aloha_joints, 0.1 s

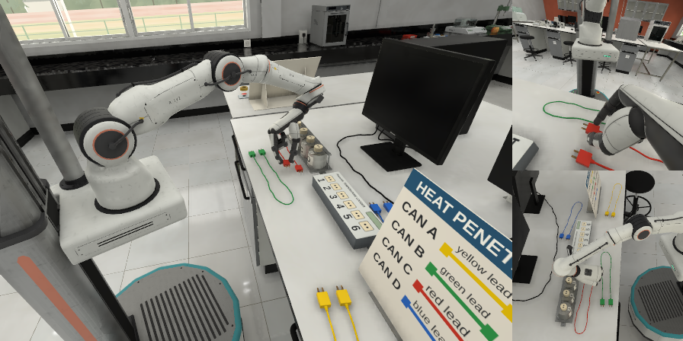R joints -5 69 46 -126 -142 93, 616 0 54, -18 -41 -89, -92 39 1, 8, tips 23 47 177, 22 88 179, 10 64 89, -14 61 79, -31 60 72. Torso joints 533. Camera 75 -687 590, 42 71 -56, 85 -53 -4
[-0.096, 1.204, 0.796, -2.197, -2.482, 1.628, 0.06, 0.023, 0.047, 0.177, 0.022, 0.088, 0.179, 0.010, 0.064, 0.089, -0.014, 0.061, 0.079, -0.031, 0.060, 0.072, 0.533]

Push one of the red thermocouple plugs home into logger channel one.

[-0.087, 1.191, 0.800, -2.172, -2.495, 1.641, 0.00, 0.023, 0.058, 0.174, 0.023, 0.078, 0.176, 0.009, 0.064, 0.089, -0.014, 0.062, 0.079, -0.031, 0.060, 0.072, 0.533]
